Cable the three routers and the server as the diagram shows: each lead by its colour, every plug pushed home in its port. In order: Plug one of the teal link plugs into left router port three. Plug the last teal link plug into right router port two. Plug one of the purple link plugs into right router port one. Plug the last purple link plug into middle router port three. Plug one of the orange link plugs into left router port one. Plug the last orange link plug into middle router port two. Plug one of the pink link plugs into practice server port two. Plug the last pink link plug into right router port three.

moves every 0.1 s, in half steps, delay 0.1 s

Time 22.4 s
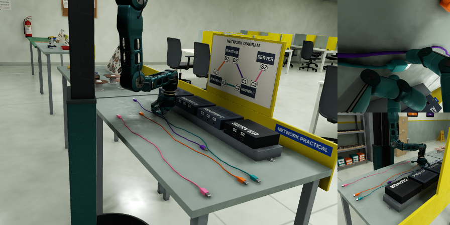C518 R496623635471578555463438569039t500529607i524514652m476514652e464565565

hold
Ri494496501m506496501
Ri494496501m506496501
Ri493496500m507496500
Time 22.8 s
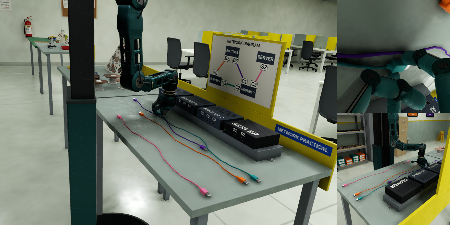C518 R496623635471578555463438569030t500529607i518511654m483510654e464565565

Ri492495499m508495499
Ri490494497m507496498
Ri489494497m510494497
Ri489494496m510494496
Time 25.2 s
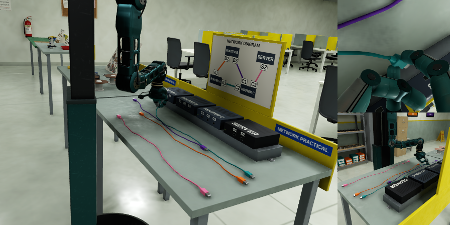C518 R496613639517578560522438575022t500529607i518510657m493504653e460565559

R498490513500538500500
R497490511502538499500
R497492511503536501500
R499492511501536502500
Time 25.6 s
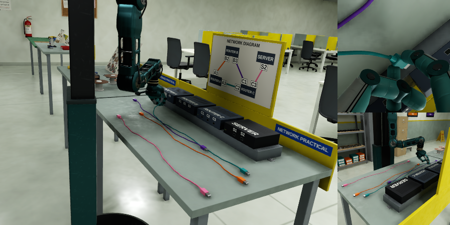C518 R496611641533578553541437566022t500529607i518510657m493504653e461565561

R500492513500538500500
R501492515500538500500
R499492517500538500500
R500492519500534500500
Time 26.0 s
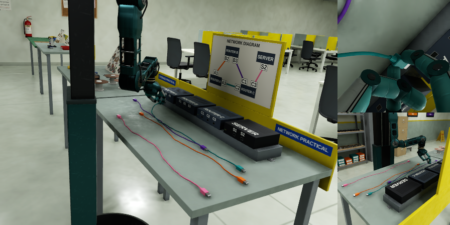C518 R496610644545578543558438553022t500529607i518510657m493504653e462565565

R501496521500530500500
R504498524501526502500
R502500525501520502500
R501500521500512500500
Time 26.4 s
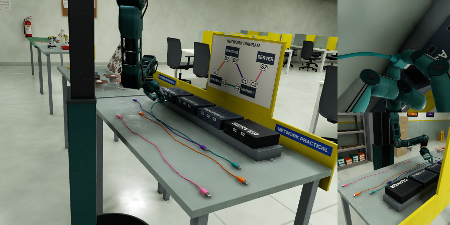C518 R497609648553578532568438539022t500529607i518510657m493504653e463564572

R499500511500506500500
R501500502
hold
R500498500
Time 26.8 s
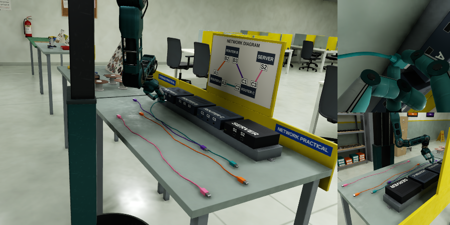C518 R497609650555578530569438537022t500529607i518510657m493504653e464564575

R499498503500496500500
R499498509499490503500
R500498513497484503500
R502498518496478506500
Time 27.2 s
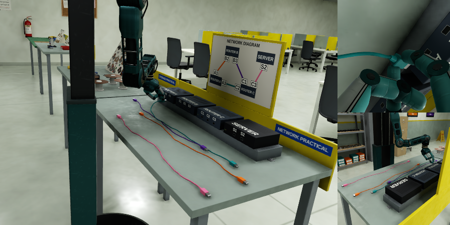C518 R496609651552579532568439540022t500529607i518510657m493504653e464564576

R505498522494476506500
R510498524493476504500
R514498523495482504500
R519498519497488503500
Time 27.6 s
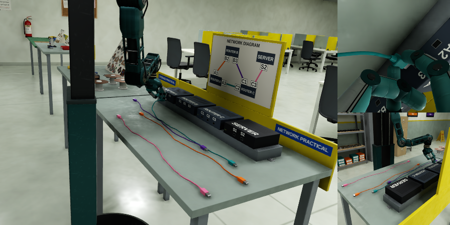C518 R498608655544582537562443553022t500529607i518510657m493504653e466562580

R520498516499492503500
R519498513
R516500510
R515500508
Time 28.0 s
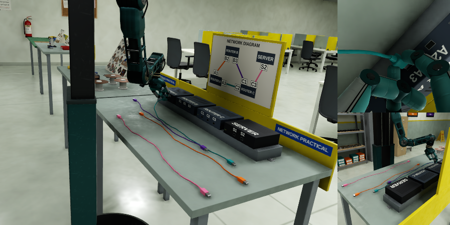C518 R501608659541583538561444557022t500529607i518510657m493504653e468561585

R518500509
R520500508
R520500510
R521500512
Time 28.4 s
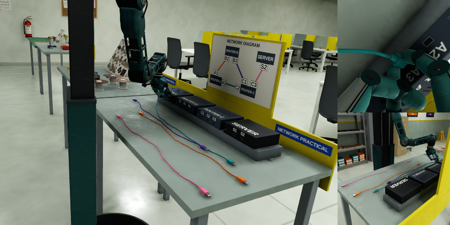C518 R504608660540583538561445557022t500529607i519511657m494504652e470560587

R521500514
R519500513m497502501
Rm495503502
Rm494504502
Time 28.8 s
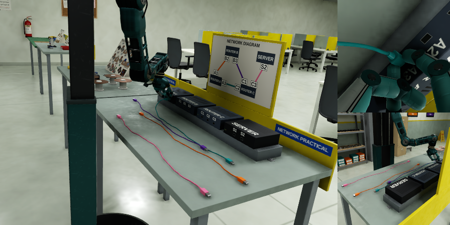C518 R506608661540583538561445557022t500529607i519511657m494503652e471560588

Rt500500499m493504502
Rm494504503
hold
R513500506
R515500508
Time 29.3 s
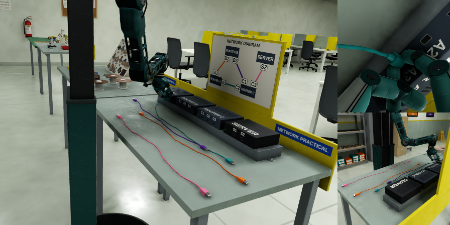C518 R506608661541583538561445557022t500529606i518510657m493504652e471560588

R516500510
hold
hold
R508500504
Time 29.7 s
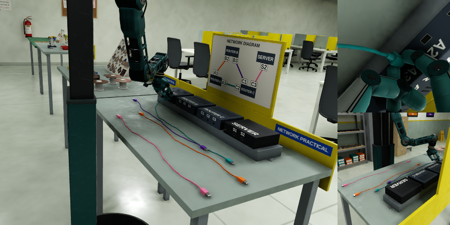C518 R506608661541583537561445557022t500529606i518511657m493504652e471559589

R500500500
R497500499
hold
Rt500500501m504498499
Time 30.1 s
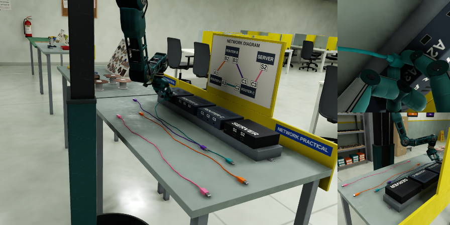C518 R506608661541583538561444557023t500529606i517510657m491505653e470560588

Rm506496498
Ri502501500m494504499
Ri504502500m494504500
Ri504502500m494504500
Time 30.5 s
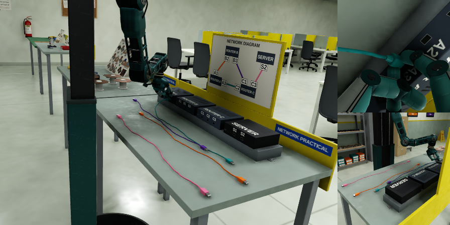C518 R506608661541583538561444557024t500529607i518510657m491505653e470560588

Rm494504499
Ri499500500m493504499
Ri498499500m492505501
Rm486508505
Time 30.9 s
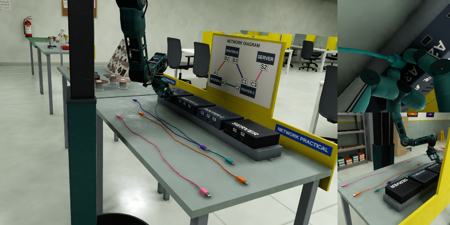C518 R505608661541583538561444557028t500529607i521512657m489506649e470560588

hold
Rm486508505
Rm486508505
Rm486508505
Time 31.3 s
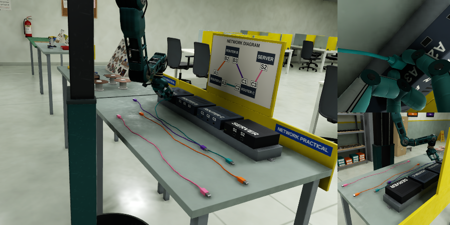C518 R505608661541583538561444557029t500529607i519511657m485509651e470560587

Rm485508504
Rm485508504
hold
R504500501500506500500m485509504
R497502499502514499500
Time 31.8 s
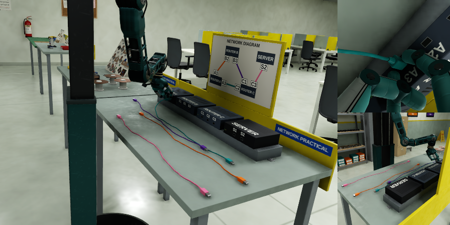C518 R504608661541583538561444557031t500529607i519511657m482510653e470560587

R489504499502520499500m486508503
R482504497502522499500
R478504499501522497500m497502501
R476504497501522497500i500500499m507496498
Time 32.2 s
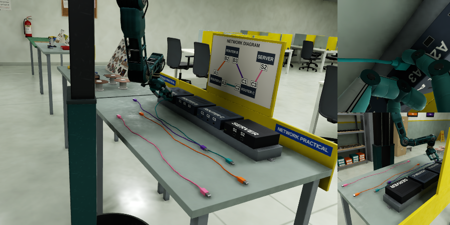C518 R502609660547582532568443547041t500529607i519511657m469518657e469560587

R480502498502518499500i503502499m509495497
R487502498502512499500i505503499
R493502498502506499500i505503499m503498498
Ri502501498
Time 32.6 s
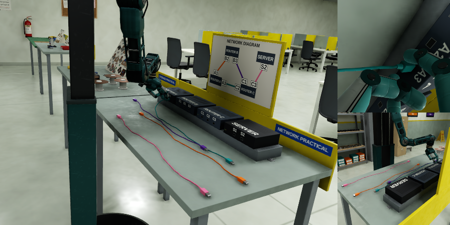C518 R498609660552581527572442538037t500529607i522513656m477513654e467561587

Ri500500498
Ri499499498
Ri493496498m508495499
Ri494496501m506496501
Ri494496501m506496501
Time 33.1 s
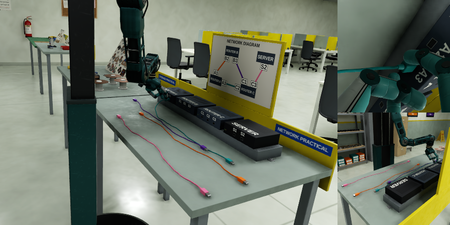C518 R498610660552581528572442538032t500529607i519511653m482511653e467561587

Ri493496500m507496500
Ri492495499m507496499
hold
Ri496498499
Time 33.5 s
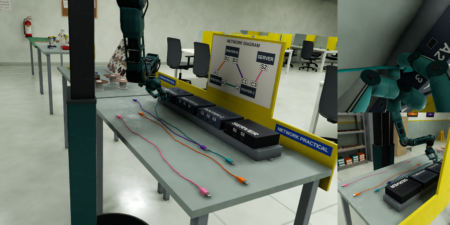C518 R498610660552581528572442538020t500529607i511507654m488507654e467561586

hold
Rm502499499
Rt500500499
Rt500500498i499499498
Ri498499498
Rt500500499i498499498
Rt500500501
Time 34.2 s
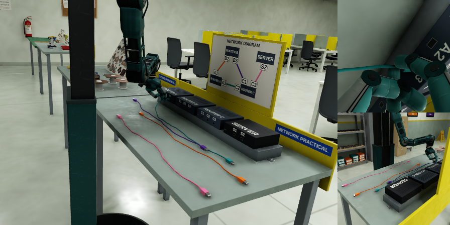C518 R498610660552581528572442538017t500529605i508505651m489506653e467561587

R503500503t500500502i499500501
R508500506t500500501i500500502
R513498506t500499498i501501503
R515498508t500499497i503502503m504498498
R518500509i506503503m505497497
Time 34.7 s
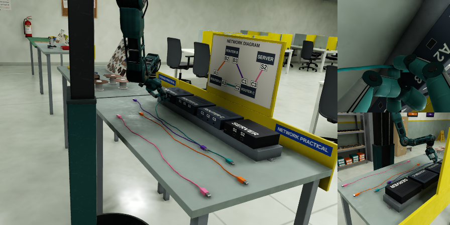C518 R499610660551581527572442538016t500529606i507504652m489506653e467560587

R518500511i508504503m507496497
Ri507504501m507496496
Ri506503501m507496497
R513498508t500501501i505503500m507496497
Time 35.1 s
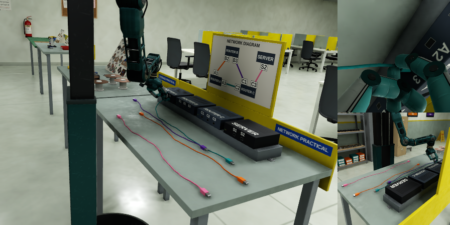C518 R500610660551582527572442539016t500528603i510506653m491505652e468560588

hold
R511498507
R501500502
R491500497
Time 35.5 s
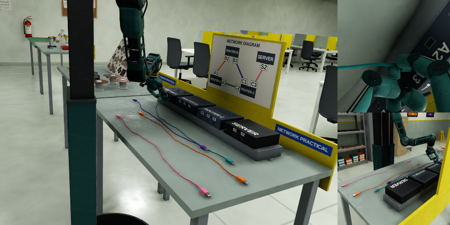C518 R500610660551582527572442539017t500529604i511506651m492504652e468560588

R491500497
Rt500499498i494496500m497502501
Rt500499499i494496500m494503502
Ri495497500m493504502
